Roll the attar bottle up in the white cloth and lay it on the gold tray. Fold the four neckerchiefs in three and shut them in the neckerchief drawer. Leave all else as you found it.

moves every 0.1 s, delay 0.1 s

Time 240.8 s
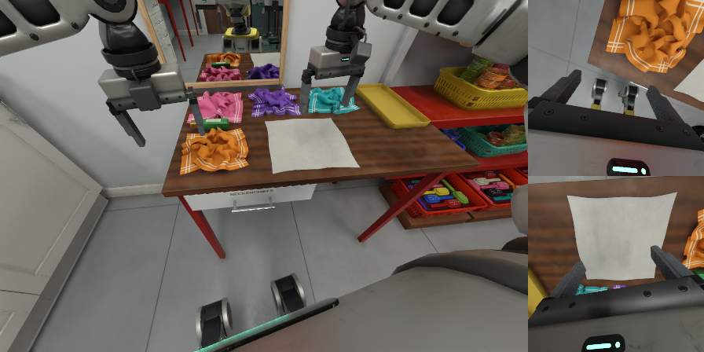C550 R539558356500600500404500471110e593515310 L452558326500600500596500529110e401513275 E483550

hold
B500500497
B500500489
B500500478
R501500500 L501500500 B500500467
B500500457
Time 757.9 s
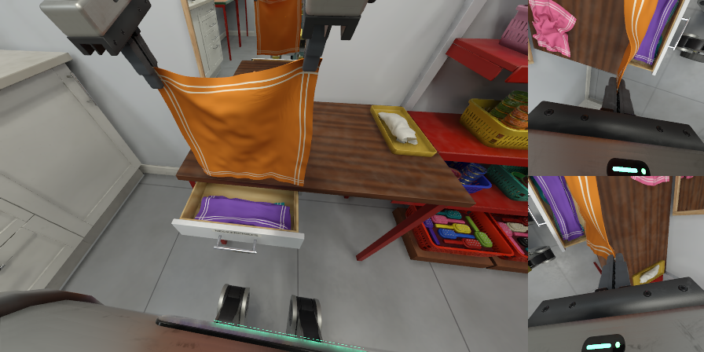C550 R517524323504590544510456589002e583486281 L453532331505596529488529405002e391513291 E508550

R499520495492501501500 L495499495502498504500e499493496
R500519497493500501500 L496506497499499502500e497496495
R501519498493500500500 L497514498e496500495
R502518499493500500500 L498518499497500500500
R501518500493500501500 L499521500496500500500
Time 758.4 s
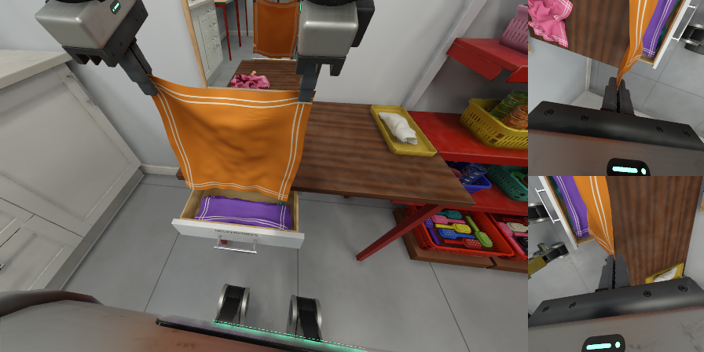C550 R517534321504595531511468594002e583491284 L451535329498595530489529405002e390509289 E508550

R501519501494500501500 L500522502496500500500
R501519503495500501500 L501521503496500501500
R501518504496500501500 L500518504496500501500
R501515504496500500500 L500515504497500500500
R500509502 L500509502
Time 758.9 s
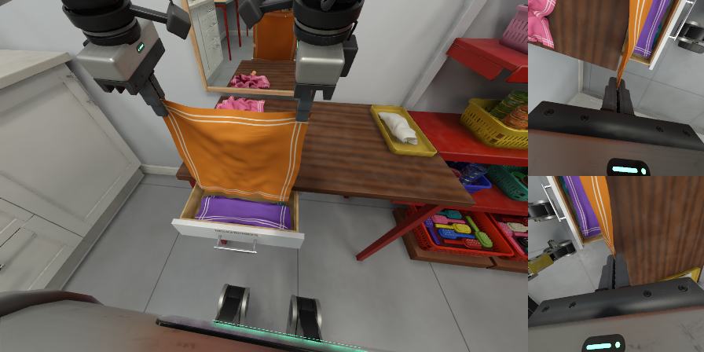C550 R517545323502598521511479597002e584498287 L451547330497598522488521403002e390514290 E508550

L500503501
R500500500
hold
hold
hold
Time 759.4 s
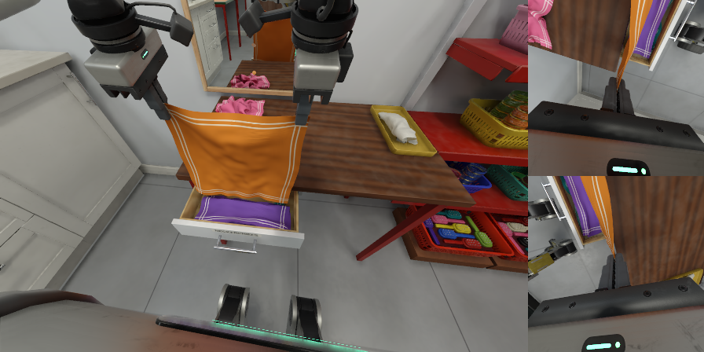C550 R517546323503598521511479597002e584498288 L451547331498598522488521403002e390514290 E508550

hold
hold
hold
hold
hold
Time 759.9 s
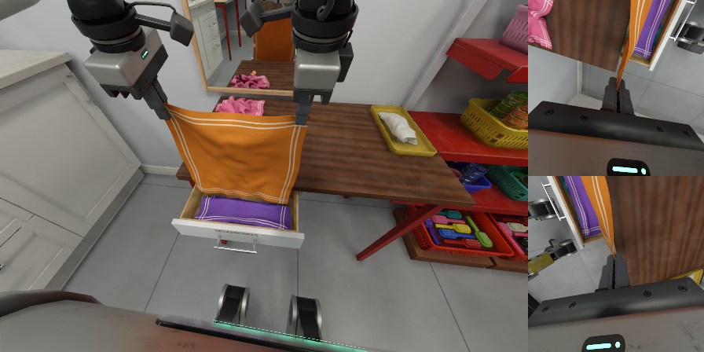C550 R517546323503598521511479597002e584498288 L451547331498598522488521403002e390514290 E508550

hold
hold
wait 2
R503505504499500500500 L502504504499500500500
R505509507498500501500 L503509507498500499500
R505512508497500501500 L503512508497500499500
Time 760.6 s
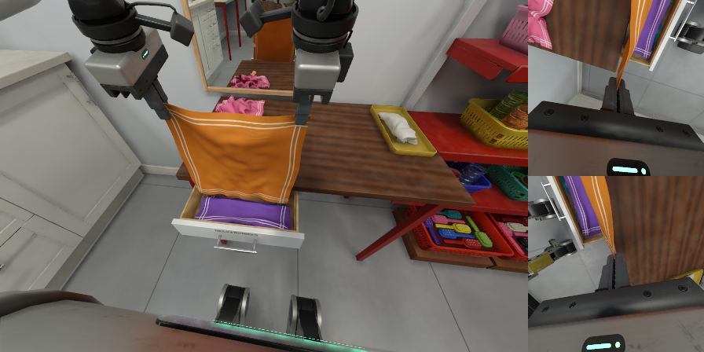C550 R518547324503598520511480597002e584500288 L452548332498598521488520403002e391515291 E508550

R504512505497500500500 L502513506497500499500
R502512500497500500500 L501512501497500500500
R500511496497500500500 L499510496497500500500
R499510492497500500500 L499509492497500500500
R498510489497500501500 L499510489497499500500
